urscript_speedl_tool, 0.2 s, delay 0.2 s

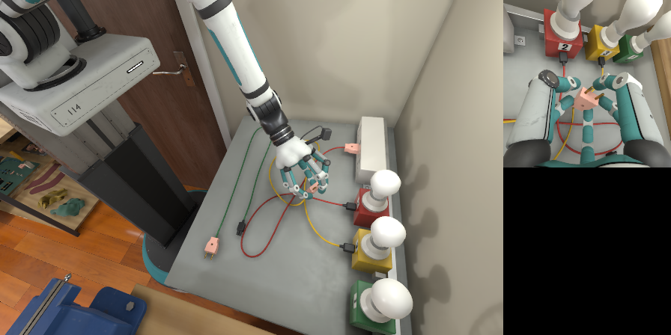R 89 518 322, 44 70 -57, -88 20 -43, 43, tips 0 -30 145, 27 -8 144, 16 23 144, -17 26 145, -28 -11 145. Camera 633, -12 78 62, 99 15 0

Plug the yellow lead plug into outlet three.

speedl(in_tool([-0.110, -0.165, 0.002, 0.49, -0.23, -0.49]), a=5)
rq_move(187)
set_thumb([0.000, 0.000, 0.000])
set_index([0.000, 0.000, 0.000])
set_middle([0.000, 0.000, 0.000])
set_ring([0.000, 0.000, 0.000])
set_little([0.000, 0.000, 0.000])
